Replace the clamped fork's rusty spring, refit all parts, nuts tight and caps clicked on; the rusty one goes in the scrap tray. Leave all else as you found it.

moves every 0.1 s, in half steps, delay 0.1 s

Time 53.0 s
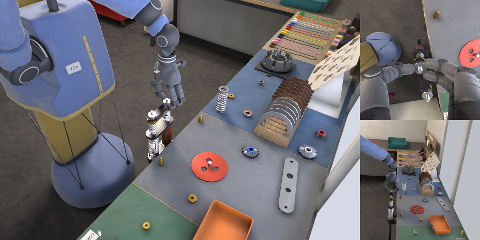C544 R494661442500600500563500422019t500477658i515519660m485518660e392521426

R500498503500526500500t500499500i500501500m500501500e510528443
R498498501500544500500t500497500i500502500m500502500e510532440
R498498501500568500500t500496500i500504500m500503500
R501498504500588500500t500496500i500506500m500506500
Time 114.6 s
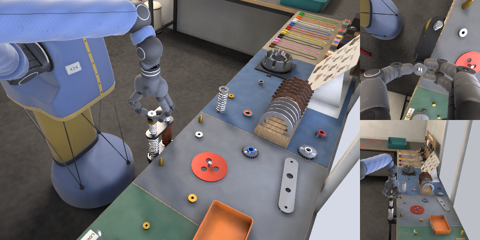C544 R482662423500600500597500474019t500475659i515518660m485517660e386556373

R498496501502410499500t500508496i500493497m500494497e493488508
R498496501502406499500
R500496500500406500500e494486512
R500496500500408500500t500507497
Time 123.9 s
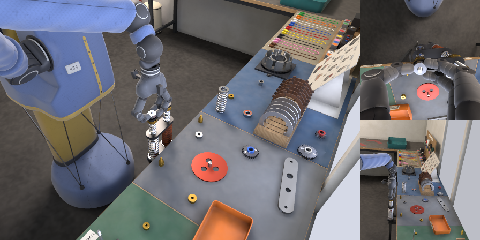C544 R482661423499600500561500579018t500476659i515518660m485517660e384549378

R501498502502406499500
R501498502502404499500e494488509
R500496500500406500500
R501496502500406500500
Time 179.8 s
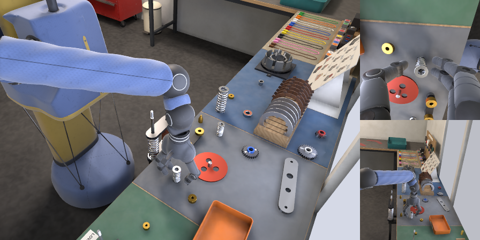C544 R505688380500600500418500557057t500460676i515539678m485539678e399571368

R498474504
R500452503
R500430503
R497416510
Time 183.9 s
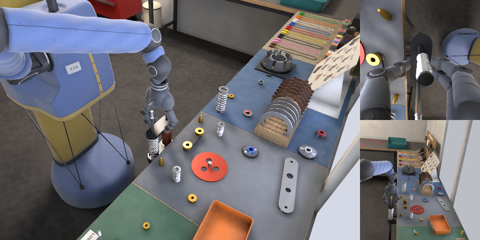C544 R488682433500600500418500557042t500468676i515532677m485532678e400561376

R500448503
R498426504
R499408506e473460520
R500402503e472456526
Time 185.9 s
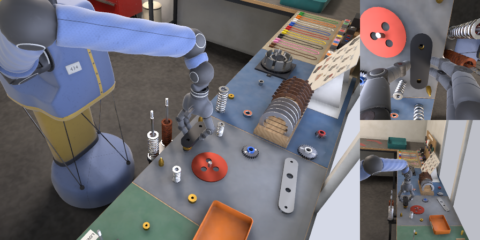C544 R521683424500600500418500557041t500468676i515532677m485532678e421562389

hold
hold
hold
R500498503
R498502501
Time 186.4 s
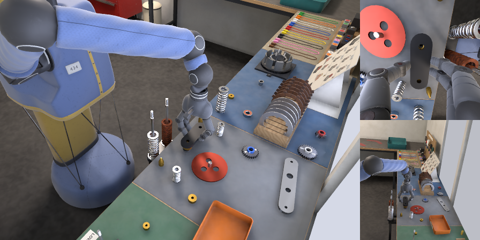C544 R521683424500600500418500557041t500468676i515532677m485532678e421563389

R498504501
R498504501
R500506503
R500506503
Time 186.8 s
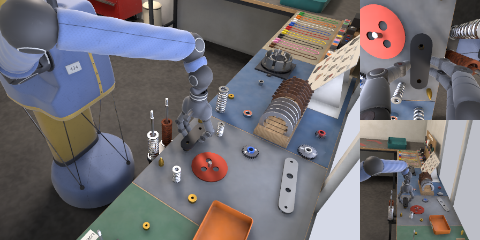C544 R521685423500600500418500557041t500468676i515532677m485532678e422564388

R500494503
hold
hold
hold
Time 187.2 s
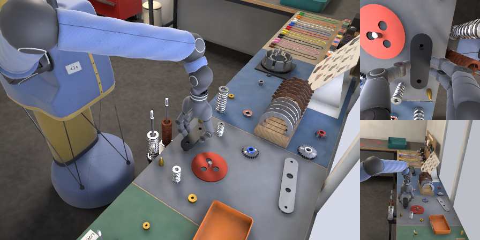C544 R521685423500600500418500557041t500468676i515532677m485532678e422564388

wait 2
R498498504t500519494i500486496m500485496
Rt500503499i500497499m500497499
Rt500499500i500501500m500501500
Rt500498500i500502500m500502500
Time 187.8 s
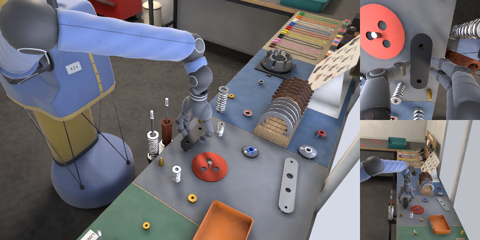C544 R521685424500600500418500557044t500467676i515533677m485533678e422564388

Rt500497500i500503500m500503500
Rt500495500i500505500m500505500
Rt500494500i500505500m500505500
Rt500496500
hold
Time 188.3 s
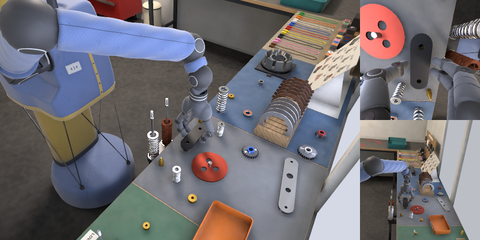C544 R521685424500600500418500557054t500461676i515537678m485538678e422564388

hold
R500490503
R500474503
R498454504500504500500
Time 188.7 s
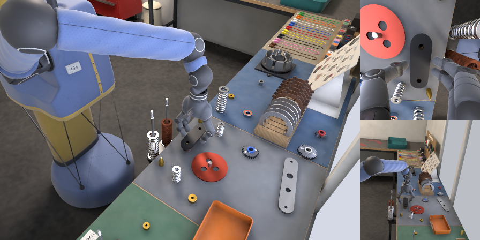C544 R521684424500600500418500557057t500460676i515539678m485539678e422564388

R492432506502516499500
R482422513504534495500
R470430520507558492500e449490468
R464444525507574490500e447508455
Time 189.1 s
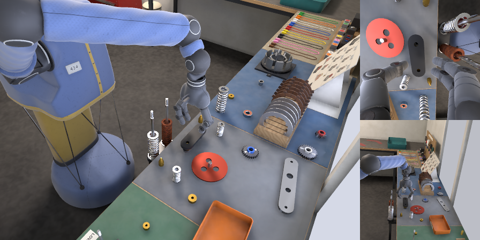C544 R518670426503600502431501572057t500459676i515539677m485539678e415559387

R464450525506578488500e451522447
R464456525506578488500e454518455
R463458528505576486500e460502473
R463458530502576486500e466492488
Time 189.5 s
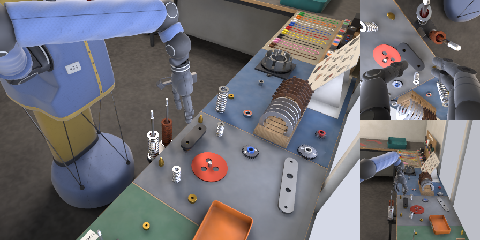C544 R510660430515599502483501599057t500459676i515539677m485539678e404561378

R463458530499578486500e476482505
R463458528498580487500e487472520
R466458528496576488500e500462533
R466458531492578489500e513454550
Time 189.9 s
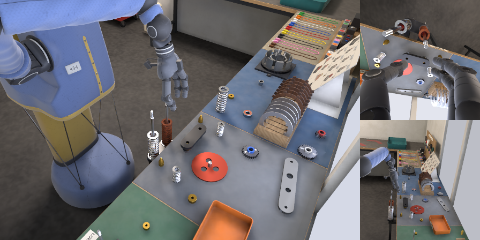C544 R502650436524597489542500591057t500459676i515539677m485539678e398556379

R463460530490582490500e523448568
R467486530491576492500e524444579
R474524525491562494500e525442586
R484564515493538498500e523454578
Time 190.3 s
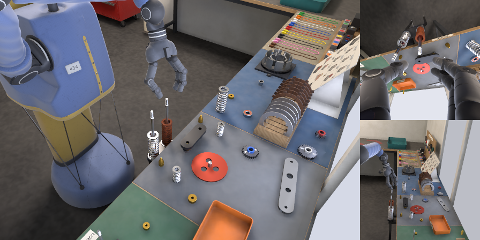C544 R495646441519593470585499553057t500459676i515539677m485539678e401544393

R494590505e517468560
R497606500e528496531
R497606500e547528500
R498604501e557546483
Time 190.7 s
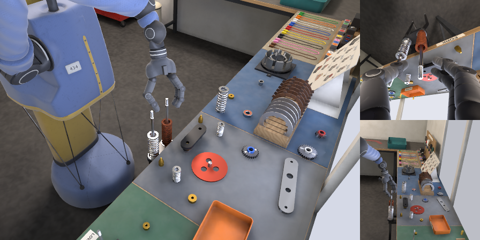C544 R493667442516592466590500543057t500459676i515539677m485539678e406537407

R500594503e557550483
R499572506e545542487
R498548504
R497526502
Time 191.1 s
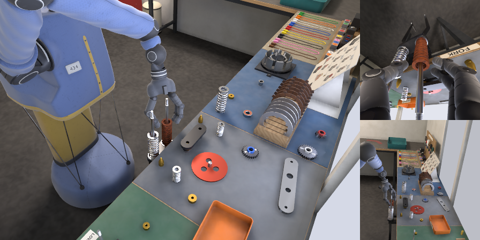C544 R494686442516593466590500543057t500459676i515539677m485539678e418546405

R498508501
hold
hold
hold
Rt500505500i500496500m500495500
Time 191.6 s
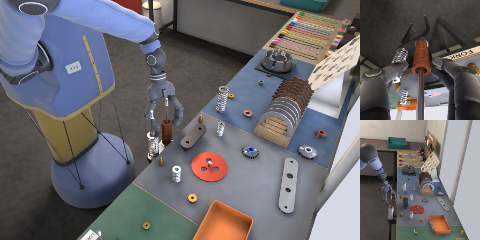C544 R493688442516593466590500544057t500459676i515539677m485539678e420548404

hold
Rm500495500
Rt500505500i500496500m500495500
Ri500496500m500495500
Rt500504500m500495500
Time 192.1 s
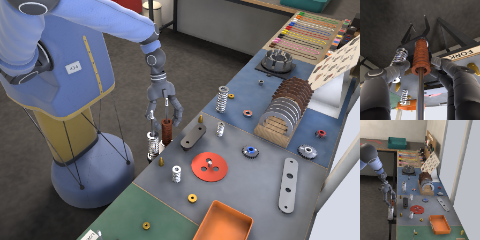C544 R493688442516593466590500544047t500465676i515535678m485534678e420548404

Rt500504500i500496500m500495500
Rt500504500i500496500m500495500
Rt500504500m500495500
Rt500501500i500500501m500499500
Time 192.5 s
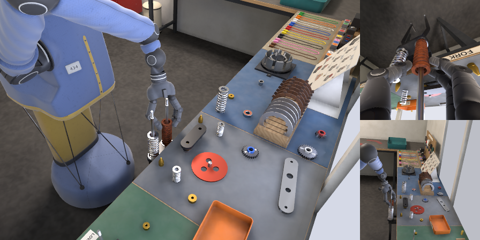C544 R494688442516593466590500544037t500470676i515531678m485528678e420548404

Rt500510497i500494499m500493498
Rt500519493i500486496m500486495
R500494503t500523491i500482494m500481493
R500478503
R500456503t500522492i500481494m500481494
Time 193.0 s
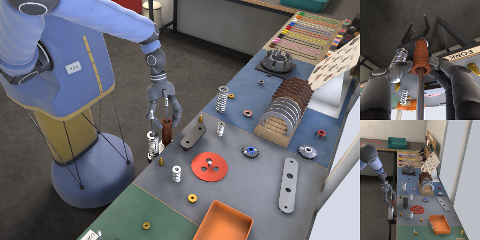C544 R493688442516593466590500544033t500472676i515530678m485527678e420548403

R498432504e464470509
R498416504e455462513
R499410506e454464512
R501412504e456466511
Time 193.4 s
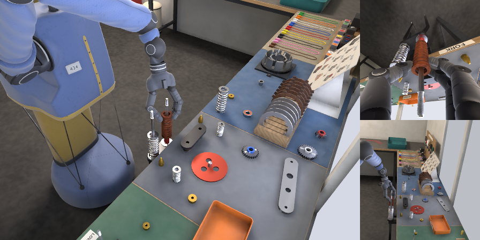C544 R493675442517593466590500544033t500473676i515529677m485527678e412542405

R501412502e457468512
R500410503e458470514
R500410503e459470516
R500410503e462472519
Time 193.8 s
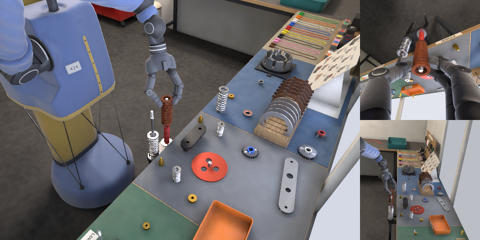C544 R494656442517593467590500544033t500473676i515529677m485527678e401534408

R501410504e463472520
R501412504e465474524
R500412503e466474525
R500412500e456462545
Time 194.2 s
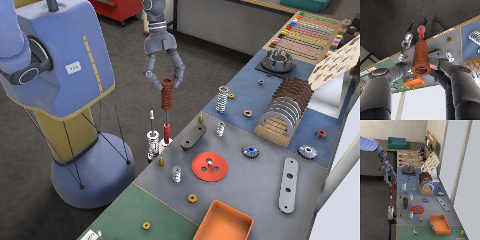C544 R494637442517593467590500544033t500473676i515529677m485527678e392527412

R504416492e453458555
R509426476e468474534
R521458444e490498497
R531490417e505514474
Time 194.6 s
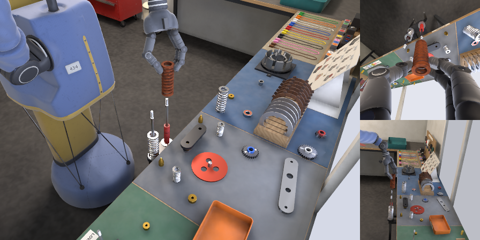C544 R495619439516593466590500544033t500473676i515529677m485527678e383520421

R535510406e514520465
R535516409e518522464
R533518410e518526464
R533518410e518528464
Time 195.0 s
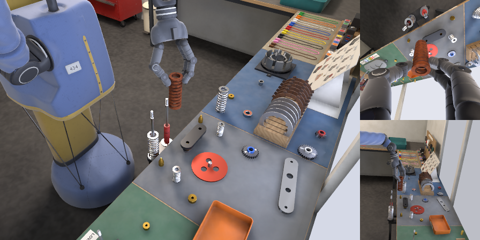C544 R502621419516593467590500543033t500473676i515529678m485527678e385523414

R533520408e524534455
R535520406e527538450
R535522406e527538455
R535520409e526534465
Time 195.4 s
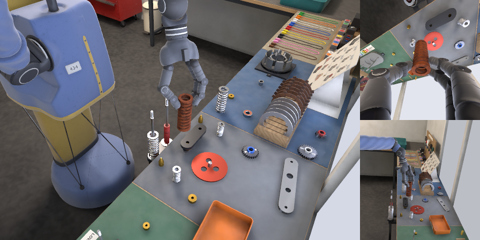C544 R510626398516593467590500543033t500473676i515529677m485527678e389530405

R535518409e527532470
R536518408e530532470
R535518406e531534472
R533520408e534534475
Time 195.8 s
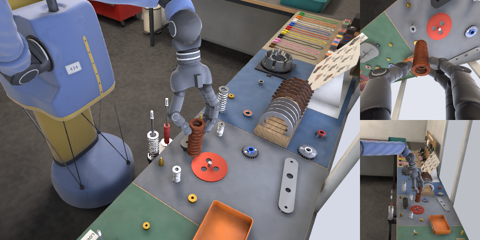C544 R517631376516593467590500543033t500473676i515529678m485527678e395537399

R536520408e537542470
R536518408e539550466
R536520408e541556464
R536522408e543564458
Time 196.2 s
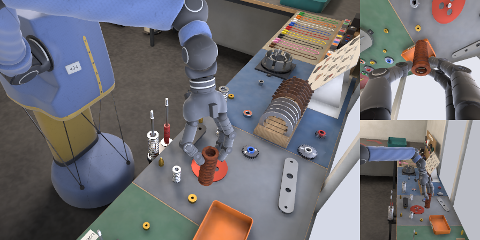C544 R525636355516593467590500543033t500473676i515529677m485527678e402545393

R533526410
R529538418
R523556443e534568462
R516564471e522568456
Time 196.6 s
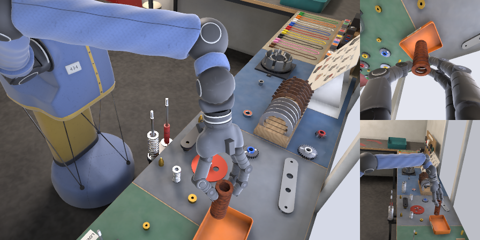C544 R532644334515593467590501543033t500473676i515529678m485527678e411557386

R506556488e510548467
R501534502e507526482
R498510507e504514492
R499498506e506510495
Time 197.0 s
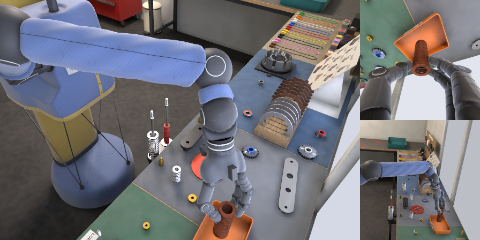C544 R534656329516593466590501543033t500473676i515529677m485527678e413566380

Re509508498
hold
R500500503
R498514504
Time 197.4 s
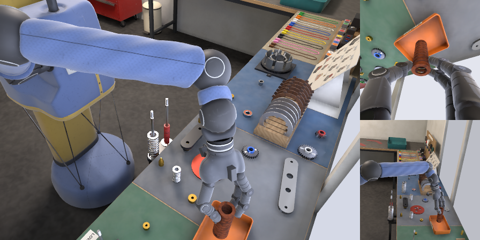C544 R534657329516593466590500543033t500473676i515529677m485527678e413566379

R498528504
R500534503500502500500
R500526503
R498510504
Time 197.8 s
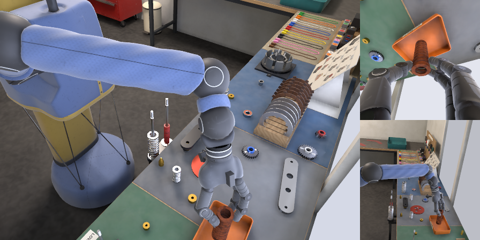C544 R534663329516593466590500543033t500473676i515529677m485527678e413569377

hold
hold
hold
hold
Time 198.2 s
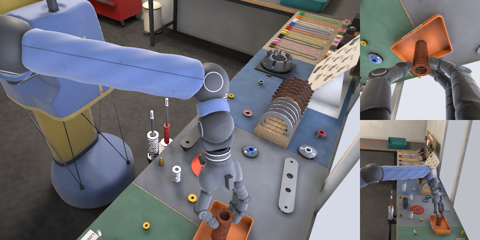C544 R534665329516593466590500543033t500473676i515529677m485527678e413570377

R500496503
R501498504
R499500506502500499500
R496502505
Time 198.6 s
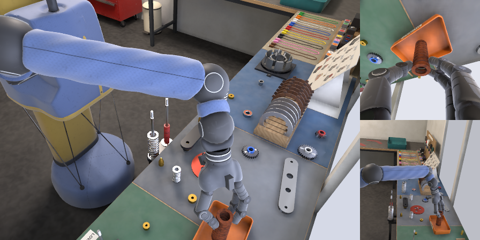C544 R534666330516593466590500543033t500473676i515529677m485527678e413570376

R498504504500498500500
R498504504
R498504504
R500504503e506524488
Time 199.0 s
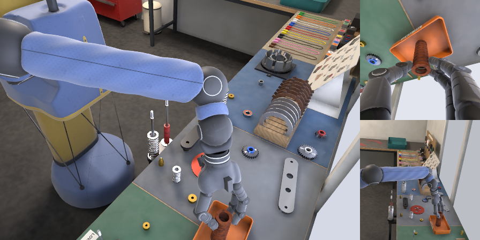C544 R534668330516593467590500543033t500473676i515529677m485527678e413571375

R500504503e508530484
R498504501
R498494504
R499494506
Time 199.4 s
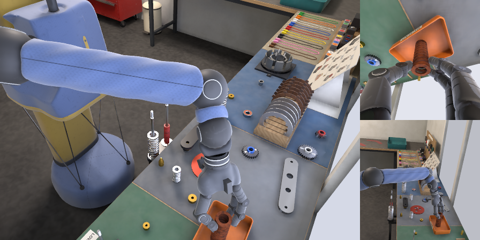C544 R534669330516593467590500543033t500473676i515529677m485527678e412574373

hold
hold
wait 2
R500496503t500519494i500483495m500484496
Rt500508498i500493498m500493498
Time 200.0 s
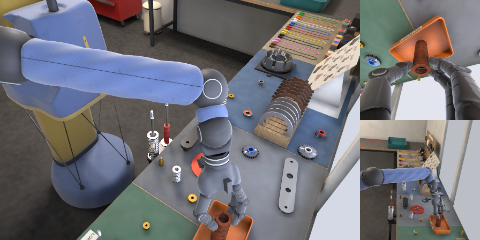C544 R534669330516593467590500543033t500473676i515529677m485527678e413574373

Rt500499500i500501500m500501500
Rt500498500i500502500m500502500
Rt500497500i500503500m500503500
Rt500497500i500504500m500503500
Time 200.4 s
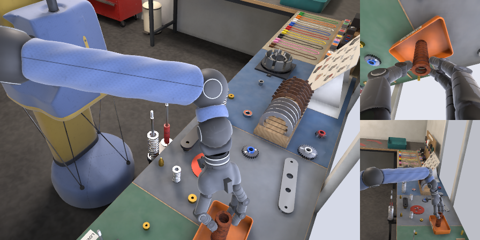C544 R534669330516593467590500543038t500470676i515532678m485529678e413574373

Rt500492500i500508500m500509500
Ri500505500
Rt500494500m500506500
hold
hold
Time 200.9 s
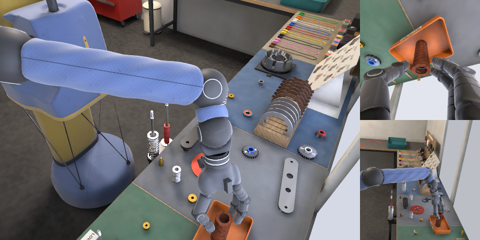C544 R534669330516593467590500543053t500462676i515538678m485537678e413574373

R500484503
R498466504
R499444508
R500424513e509474526
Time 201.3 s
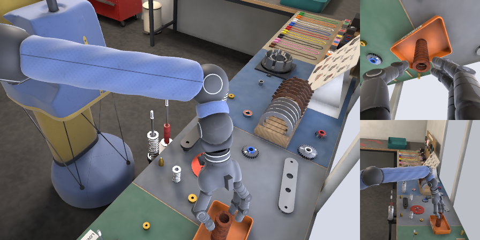C544 R534664330516593467590500543054t500461676i515538678m485538678e412573374

R504426535e511468532
R507440562e513472530
R510464587e515480526
R513486600e518486524
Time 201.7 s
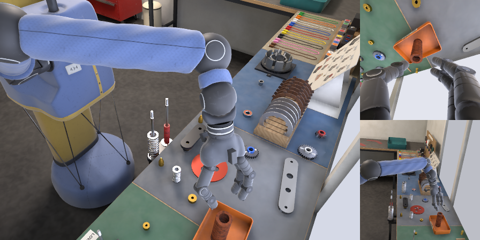C544 R535651340517593467590500543054t500461676i515538678m485538678e412565380

R511496604e520490523
R511496609e524490525
R513494608e525482536
R512496606e524470549
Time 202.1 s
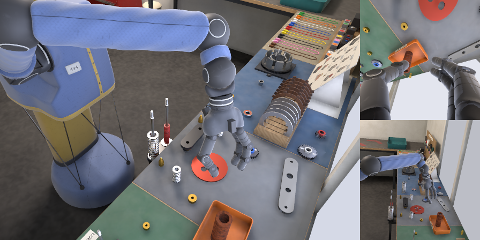C544 R538650363516593466590500543054t500461676i515538678m485538678e415561386

R510496607e526474548
R510494607e530486540
R513496605e529484546
R513496608e529472563
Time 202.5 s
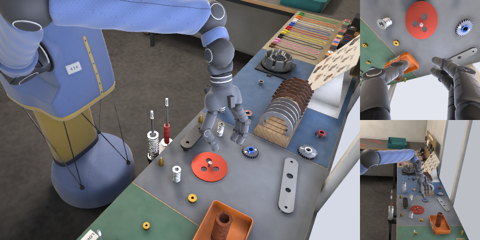C544 R541649386517593466590500543054t500461676i515538678m485538678e419554396

R512494606e529478558
R510494607e531490549
R511496604e533496545
R512498606e533490558
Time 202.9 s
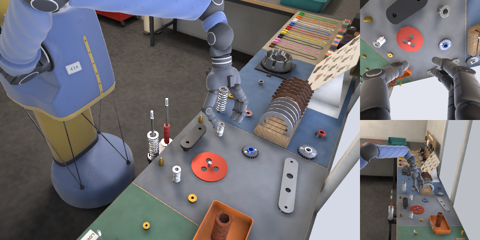C544 R544649409517593466590500543054t500461676i515538678m485538678e425549409

R513498608e529478576
R513494608500500500500e529484573
R511494609e533496560
R511498604e535504556
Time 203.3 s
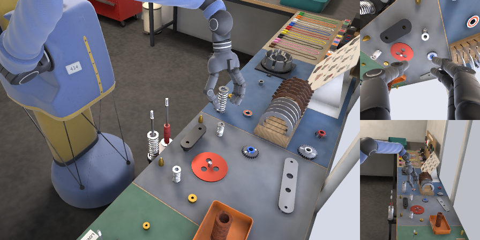C544 R547648433516593466590500543054t500461676i515538678m485538678e431544425

R511498604e534504559
R513496608e531498572
R512496606500500500500e523488588
R512500606e525494586
